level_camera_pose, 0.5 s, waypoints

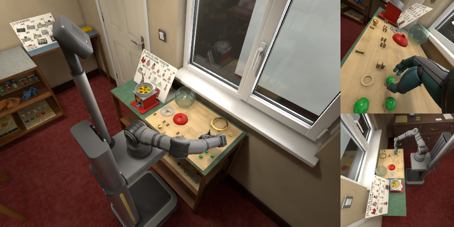R 207 1078 713, -20 98 -5, -23 0 97, 33, tips 13 17 105, 20 62 105, 5 62 105. Base. Camera 1920, 0 74 68, 100 0 0
R552769428480598495477500597033t500500500i500500500m500500500 B500500500

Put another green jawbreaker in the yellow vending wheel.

R552772428481598495476500597033
